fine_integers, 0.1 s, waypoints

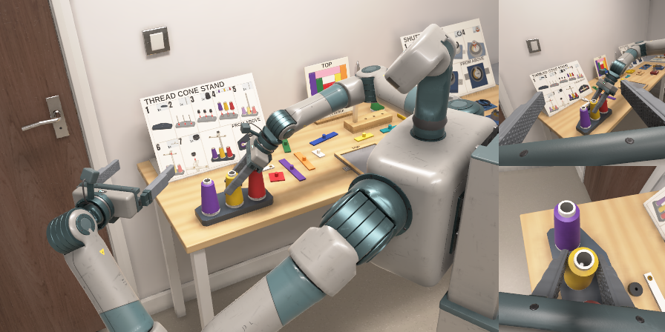R 675 -47 91, 48 43 -76, 66 -75 0, 45. L 556 340 395, 36 -93 -9, -93 -37 3, 128. Base. Camera -315 947 1019, 57 -63 -52, -76 -64 -6
67518,-4695,9092,-25615,-9755,-9398,4547,55632,34000,39481,15699,-10354,13955,12800,0,0,0

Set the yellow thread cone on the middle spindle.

67517,-4634,8996,-25628,-9754,-9381,6679,55638,33993,39470,15700,-10366,13960,12800,3,-12,5
